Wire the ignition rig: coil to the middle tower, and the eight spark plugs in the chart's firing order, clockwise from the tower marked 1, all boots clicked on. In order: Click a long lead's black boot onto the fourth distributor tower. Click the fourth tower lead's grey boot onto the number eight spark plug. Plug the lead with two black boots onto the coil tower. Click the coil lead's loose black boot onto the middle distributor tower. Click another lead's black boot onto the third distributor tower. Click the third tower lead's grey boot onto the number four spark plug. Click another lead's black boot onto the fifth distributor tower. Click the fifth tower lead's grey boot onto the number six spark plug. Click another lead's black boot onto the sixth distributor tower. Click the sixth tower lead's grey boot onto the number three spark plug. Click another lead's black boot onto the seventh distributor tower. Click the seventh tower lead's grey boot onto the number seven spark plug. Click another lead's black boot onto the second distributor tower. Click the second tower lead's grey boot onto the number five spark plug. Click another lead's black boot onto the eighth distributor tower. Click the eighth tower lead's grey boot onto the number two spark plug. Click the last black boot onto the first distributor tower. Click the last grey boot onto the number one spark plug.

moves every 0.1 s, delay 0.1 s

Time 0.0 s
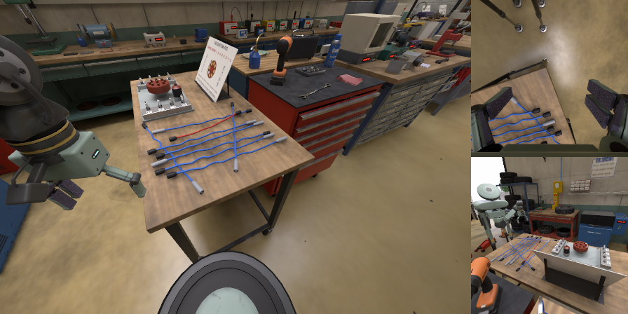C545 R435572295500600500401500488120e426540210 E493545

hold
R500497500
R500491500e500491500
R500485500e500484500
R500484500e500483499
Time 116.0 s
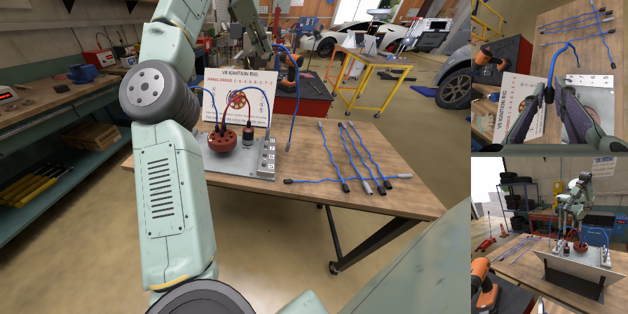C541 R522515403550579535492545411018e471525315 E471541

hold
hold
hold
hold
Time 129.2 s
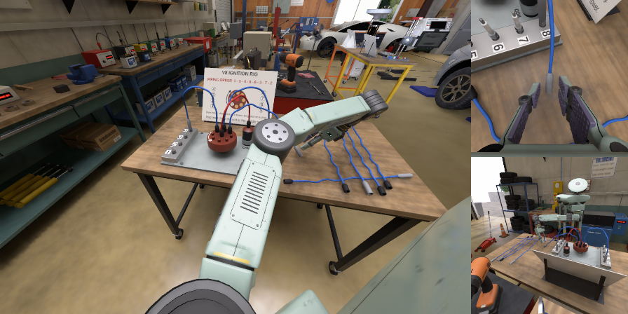C541 R576601391457584532555496584033e521556328 E471541

R490521508
R493514505
R496509503
R498504502
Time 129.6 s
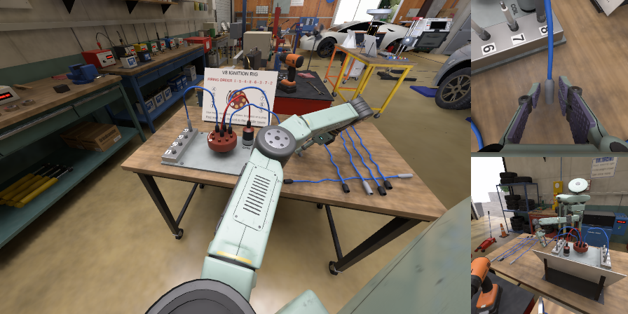C541 R572609394455585529554500584033e523560329 E471541

hold
hold
R500500500500500500467
hold
hold
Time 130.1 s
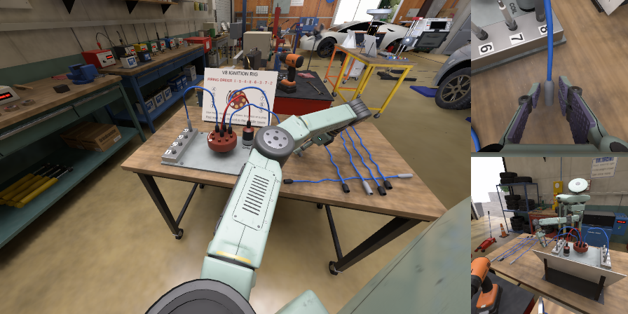C541 R572610394455585529554500584033e522561329 E471541

hold
hold
hold
hold
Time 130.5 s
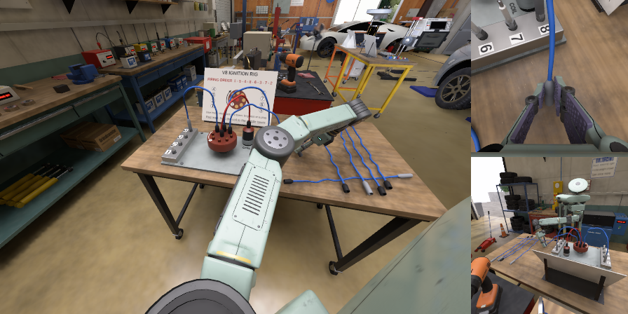C541 R572610394455585529554500584016e522561329 E471541

hold
hold
R500496500
R499491501
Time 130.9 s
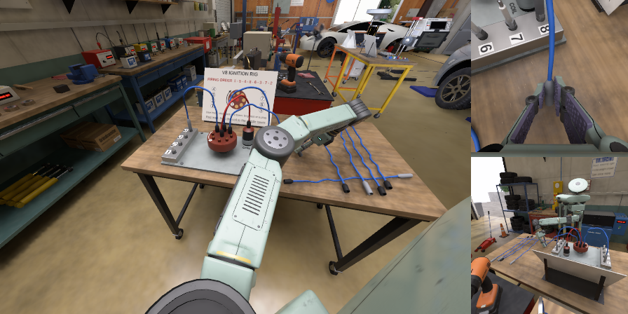C541 R572610394455585529554500584016e522561329 E471541

R497484502
R496476502
R496476502
R497482502
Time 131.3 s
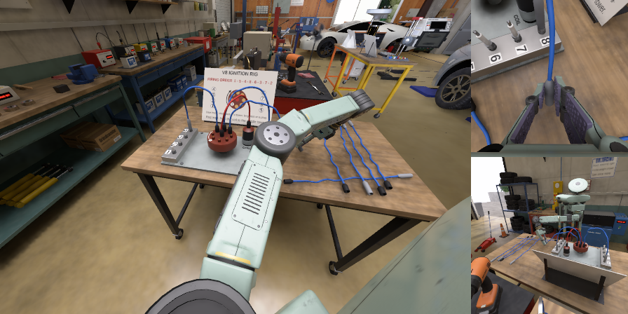C541 R570601395455585529554500584016e522557328 E471541

R498490502
hold
hold
R499499500
R495496498502503502500
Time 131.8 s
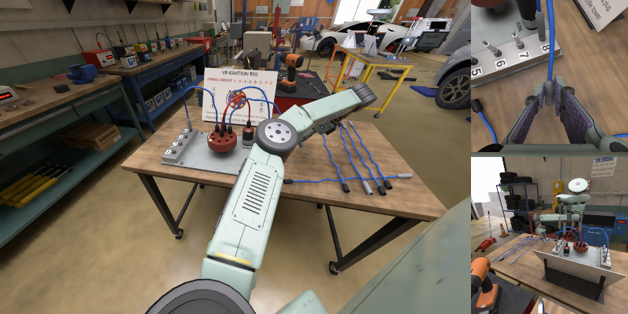C541 R570598396455585529554500584016e522555328 E471541

R489490495504508505500
R479481491508515509500
R471474488511520512500
R466470485514522514500
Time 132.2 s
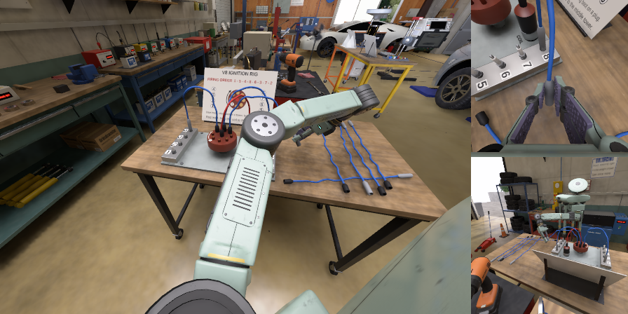C541 R565593393453578541565499576016e511550329 E471541

R464469484516523514500
R461472483519524513500e434479489
R458475483521524511500e426497490
R459485484521523509500e426508488
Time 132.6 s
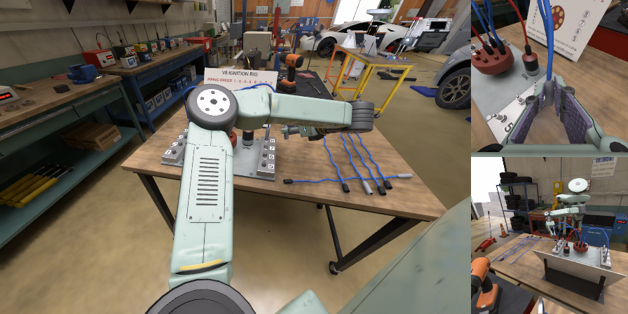C541 R549580386461554575588499547016e484536325 E471541

R464497486519520507500e435510485
R475508490513513504500e457508487
R485516494508507502500
R492517498504503501500
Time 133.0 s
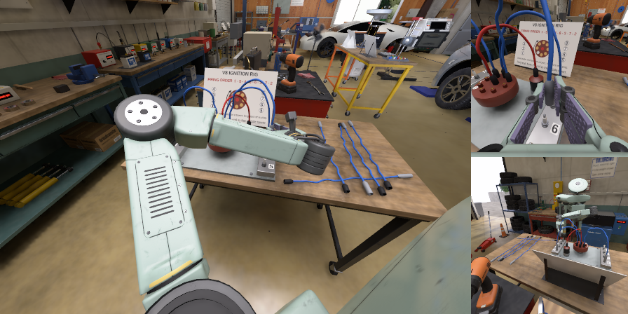C541 R534578380482527595598499519016e457539319 E471541

R497512500
R500506500
hold
hold
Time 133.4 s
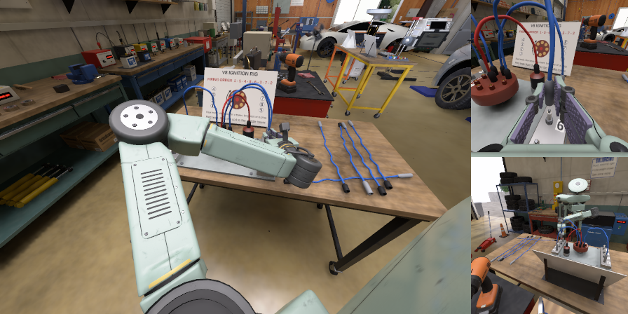C541 R532583379485524596599500516016e455541319 E471541

R500503500
R500507500
R500509500500501500500
R500510500
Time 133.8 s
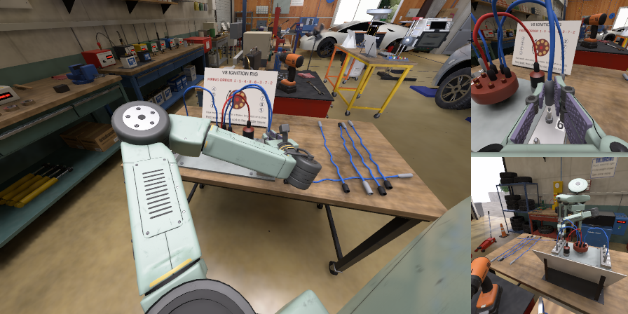C541 R532585379484524596599500516016e455542320 E471541

R500510500
R500510500
R500510500
R500511501499500500500
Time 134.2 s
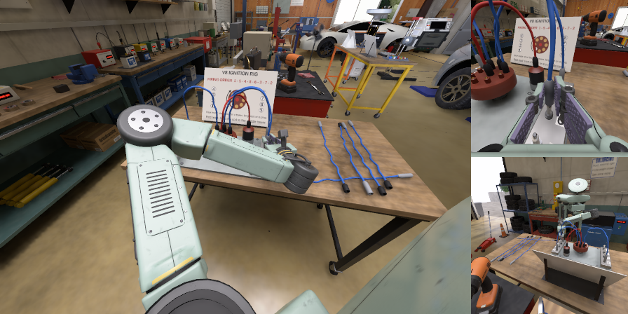C541 R532589379485524596599500515016e456545321 E471541

R500512501
R500512500499500500500
R500514501499500500500
R500514501e502504503
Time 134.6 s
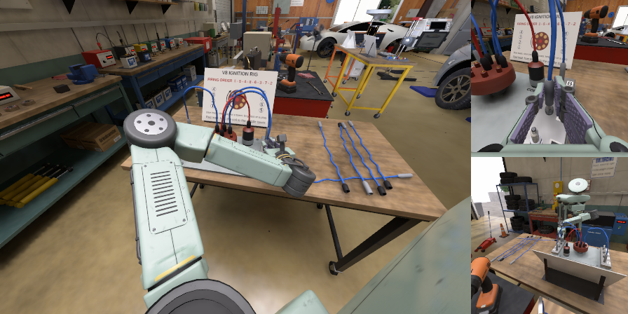C541 R532594379485524596599500515016e456547322 E471541

R500513501e502502502
R500514501
R500511501
hold
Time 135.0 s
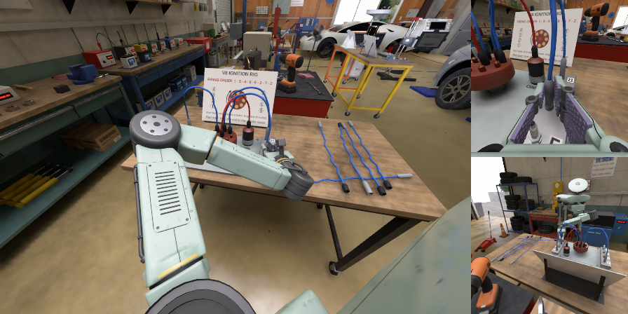C541 R532597379485524596599500516016e457549324 E471541

R500506501
R500504500498500500500
R500501500499500500500
R500498499500500500500
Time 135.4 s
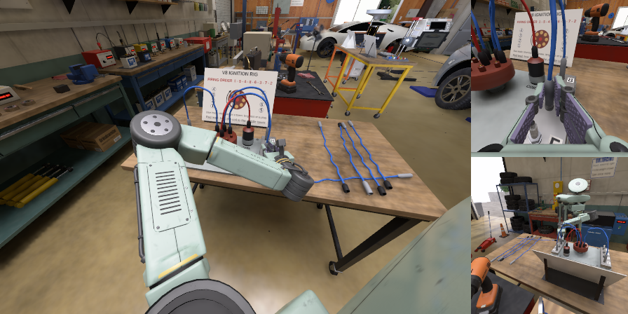C541 R532597379485523596599500516016e458549323 E471541

hold
hold
R500500500
hold
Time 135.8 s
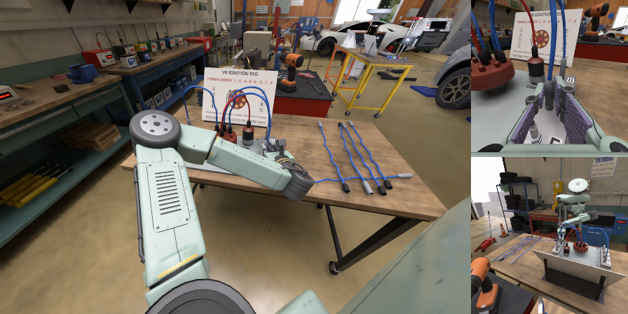C541 R532597379485524596599500516016e457548323 E471541

hold
hold
R500500500500500500517
hold
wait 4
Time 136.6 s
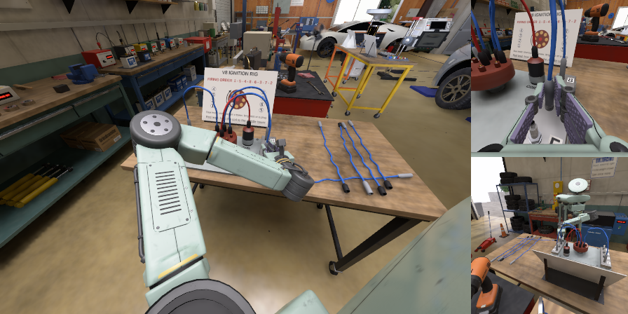C541 R532597379485523596599500516019e457548323 E471541

hold
hold
R500499498
R501497496
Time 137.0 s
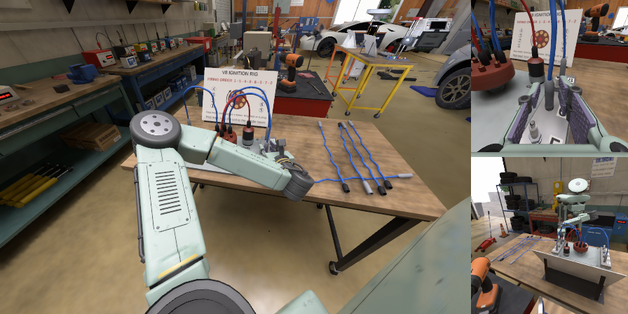C541 R532597379485523596599500516033e457548323 E471541

R502493492
R504488486499500500500
R509485480495501499500
R519487477489502498500
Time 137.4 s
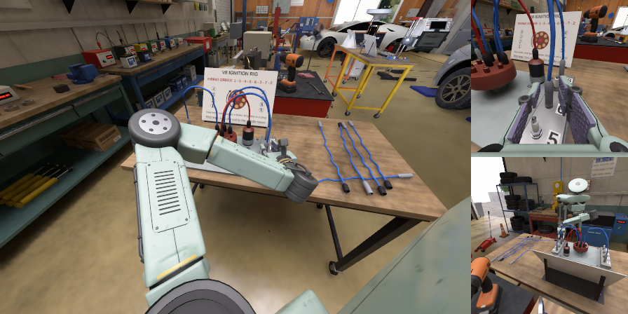C541 R533594375485524596599500515033e458547323 E471541

R531493477482504498500
R543502479474505498500
R551508479468506498500
R556510477464507498500
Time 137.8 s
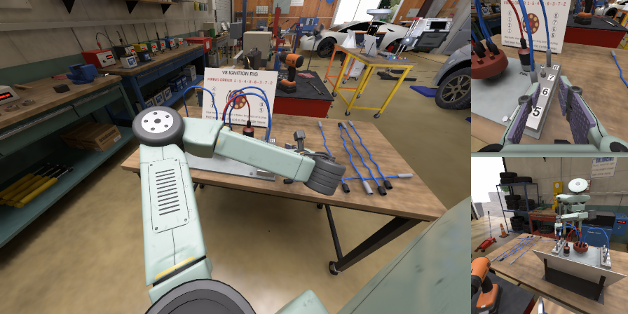C541 R546591365491549587599500510033e463547325 E471541

R556510477464508498500
R555510476464508499500
R555510476464507501500e551508508
R554509476465507502500e555502503
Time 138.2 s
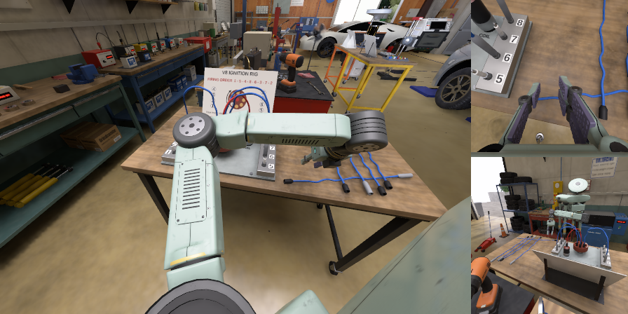C541 R571595355500587549600500499033e481554332 E471541

R552507477467507502500e558509501
R548506479469506502500e557507496
R541506483474505502500e553506493
R528503489483504502500e538504492
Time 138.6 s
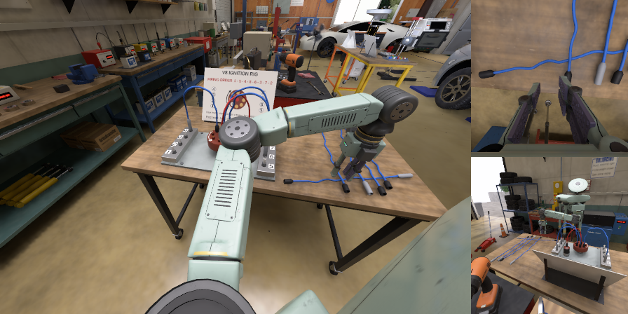C541 R596598344499600494599500487033e512557331 E471541

R516503493490502501500e523500494
R506501497496500500500
R501500500
hold
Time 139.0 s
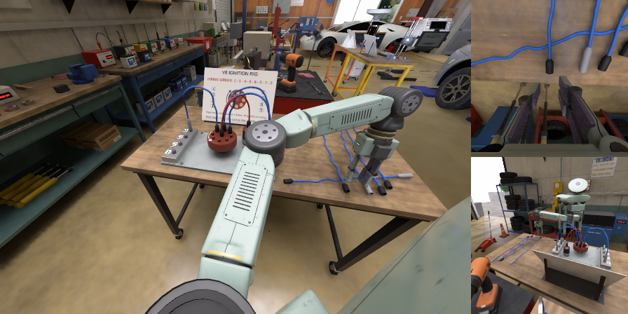C541 R602599341497598480599500485033e519557330 E471541

hold
R501506505
R502512511
R503521516
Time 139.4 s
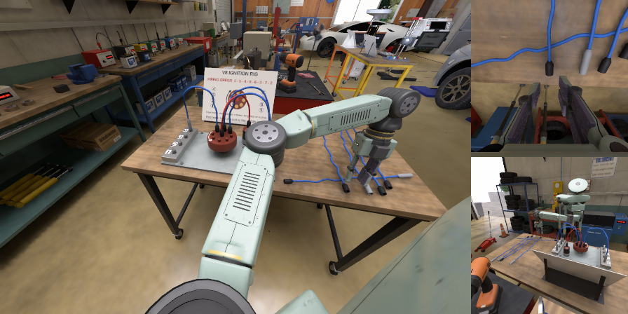C541 R602601343497598480599500485033e519558330 E471541

R504526517
R503526512
R501522506
R500514502
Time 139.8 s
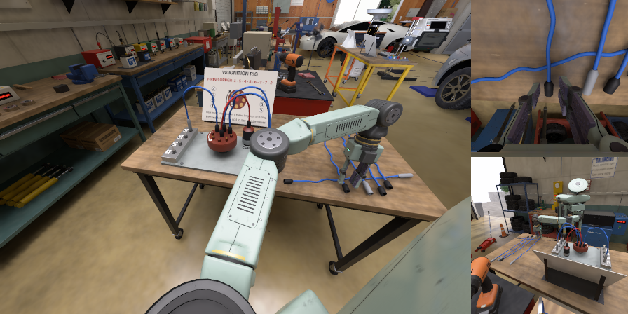C541 R604612349497598480599500485033e521563330 E471541

R500508501
hold
R500501500
hold
hold
